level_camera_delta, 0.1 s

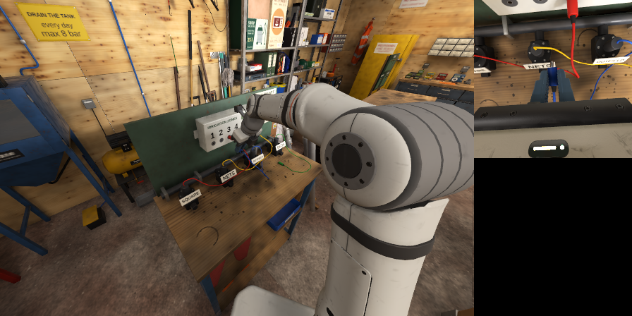R 10 379 555, -27 91 31, 76 0 65, 13. Base. Head 18 38. Camera 1482, 0 61 79, 100 0 0

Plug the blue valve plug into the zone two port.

R465496527500500501487 B500500500
